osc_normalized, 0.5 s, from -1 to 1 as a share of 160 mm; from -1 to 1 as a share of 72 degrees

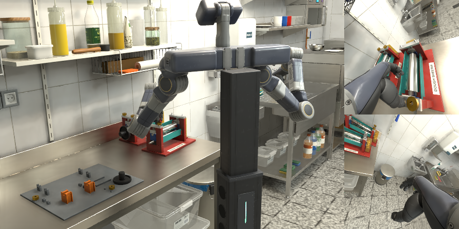R 284 -460 362, 0 0 -100, 100 1 0, 70, tips 15 4 124, 24 89 126, 6 89 125, -10 41 65, -22 39 59. L 571 125 192, 0 0 -100, -90 44 0, 61, tips 5 -9 123, 23 -84 126, 6 -84 125, -10 -40 66, -21 -39 60. Base. Camera -1357 740 768, 91 -33 -26, -35 -94 -3

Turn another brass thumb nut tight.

[-0.009, -0.010, -0.002, 0.000, 0.000, 0.000, -0.46, 0.000, 0.000, 0.000, 0.000, 0.000, 0.000, 0.000, 0.000, 0.000, 0.000, 0.000, 0.000, 0.000, 0.000, 0.000, -0.128, -0.045, 0.006, 0.000, 0.000, 0.000, -0.15, 0.054, 0.009, 0.007, 0.000, 0.000, 0.000, 0.000, 0.000, 0.000, 0.000, 0.000, 0.000, 0.000, 0.000, 0.000, 0.002, -0.001, -0.001]
